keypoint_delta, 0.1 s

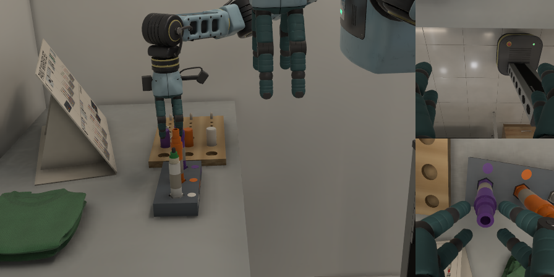R -103 430 1167, 0 100 0, 13 0 -99, 29, tips 19 -23 131, 19 23 131, -19 23 131, -19 -23 131. L 80 183 685, 0 100 0, 2 0 100, 112, tips 19 66 131, 19 -66 131, -19 -66 131, -19 66 131. Base. Camera 560, -2 37 93, 100 4 0

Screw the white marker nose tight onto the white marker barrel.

R500464500499501495501501505t500500500i500500500m500500500r500500500 L500500500 B500500500
